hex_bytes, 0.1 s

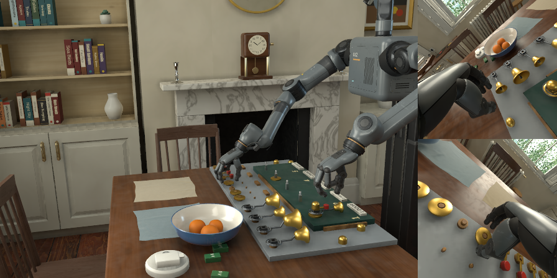R 69 606 1716, -2 100 0, -98 -2 -20, 51, tips 17 14 123, 27 81 124, 6 80 124, -13 40 67. L 354 470 1195, 0 100 0, 98 0 18, 29, tips 16 -24 123, 26 -70 124, 6 -70 124, -13 -40 66. Base. Camera 654, -1 24 97, 100 3 0

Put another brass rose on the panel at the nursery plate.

7FE801833800800800794800800800800800800800800800800800816800800800800800800B25800800800800800800800800800800800800800800800
